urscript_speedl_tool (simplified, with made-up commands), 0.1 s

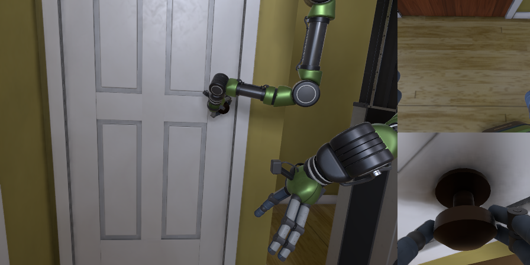R 130 196 1398, 35 29 89, 55 -83 5, 52, tips 0 -35 145, 12 33 146, -12 35 146. L 160 316 518, -53 84 -5, -2 4 100, 126, tips 0 75 145, 12 -74 147, -12 -74 147. Camera 1262, 1 23 97, 100 -5 0

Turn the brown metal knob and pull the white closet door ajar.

right: speedl(in_tool([-0.011, 0.004, -0.029, -0.29, -0.05, -0.30]), a=5)
right: rq_move(180)
right: set_thumb([0.000, 0.000, 0.000])
right: set_index([0.000, 0.000, 0.000])
right: set_middle([0.000, 0.000, 0.000])
left: speedl(in_tool([0.000, 0.000, 0.000, 0.00, 0.00, 0.00]), a=5)
left: rq_move(0)
left: set_thumb([0.000, 0.000, 0.000])
left: set_index([0.000, 0.000, 0.000])
left: set_middle([0.000, 0.000, 0.000])
